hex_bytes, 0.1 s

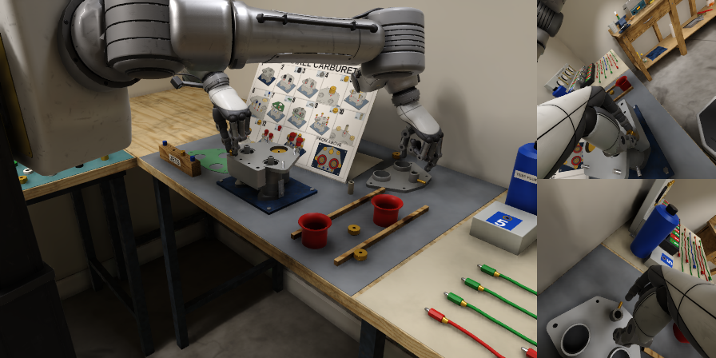R 360 468 1034, -9 98 18, 65 19 -74, 35, tips 13 16 134, 16 86 136, 6 47 80, -11 43 71. L -94 424 1017, 5 100 -4, -64 6 77, 1, tips 16 -38 134, 18 -61 136, 7 -49 68, -11 -46 60. Base. Camera 537, -1 45 89, 100 2 0

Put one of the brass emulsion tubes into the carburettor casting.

800800800800800800A9A8008008008008008008008008008008008007FA8017FF80080280EFFF7F386C8207F37A5825800800800800800800800800800
